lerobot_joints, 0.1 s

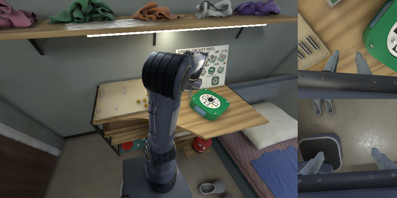R joints -12 -5 -24 109 -23 72 -5, 329 -349 842, 0 0 -100, 0 -100 0, 110. L joints 96 -9 53 97 -7 75 14, 295 464 876, 1 0 -100, 82 -57 0, 38. Torso joints 295. Base. Head 78 47. Camera -13 78 1309, 14 67 -73, 98 -20 0
{"right_j1.pos": -12.5, "right_j2.pos": -4.9, "right_j3.pos": -24.0, "right_j4.pos": 109.4, "right_j5.pos": -22.7, "right_j6.pos": 72.3, "right_j7.pos": -5.0, "right_grip.pos": 100, "left_j1.pos": 95.7, "left_j2.pos": -9.3, "left_j3.pos": 52.9, "left_j4.pos": 96.7, "left_j5.pos": -7.3, "left_j6.pos": 75.0, "left_j7.pos": 13.9, "left_grip.pos": 34, "t1.pos": 295.0, "forward.pos": 0.0, "left.pos": 0.0, "turn_left.pos": 0.0, "pan.pos": 78.5, "tilt.pos": 47.0}

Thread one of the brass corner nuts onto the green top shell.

{"right_j1.pos": -12.4, "right_j2.pos": -4.8, "right_j3.pos": -24.0, "right_j4.pos": 109.5, "right_j5.pos": -22.7, "right_j6.pos": 72.2, "right_j7.pos": -5.1, "right_grip.pos": 100, "left_j1.pos": 100.0, "left_j2.pos": -12.7, "left_j3.pos": 44.0, "left_j4.pos": 97.9, "left_j5.pos": -2.3, "left_j6.pos": 74.3, "left_j7.pos": 7.6, "left_grip.pos": 34, "t1.pos": 295.7, "forward.pos": 0.0, "left.pos": 0.0, "turn_left.pos": 0.0, "pan.pos": 78.4, "tilt.pos": 47.0}
